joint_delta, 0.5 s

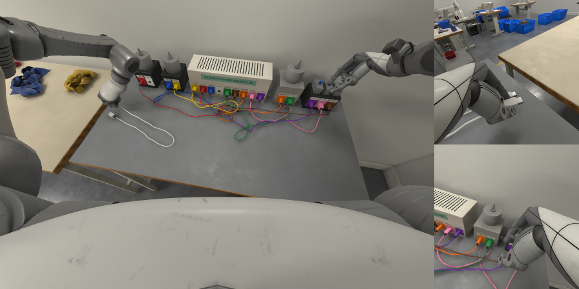R joints 111 108 -120 116 -94 35 -126, 529 -395 1047, 9 33 -94, 96 -26 0, 13, tips 15 30 134, 17 71 135, 7 47 80, -11 43 71. L joints 85 57 -112 68 -93 93 4, 615 485 877, 22 36 -90, 86 -51 0, 5, tips 16 -35 134, 17 -64 135, 7 -48 68, -11 -46 60. Torso joints 710. Base. Head 0 62. Camera 119 -1 1389, 47 0 -88, 0 -100 0

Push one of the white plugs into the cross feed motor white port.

R499499500499500499500499t500499499i500500501m500500500r500499500 L517511502510502516494495t501489497i501509497m500500500r500498500 B500500500
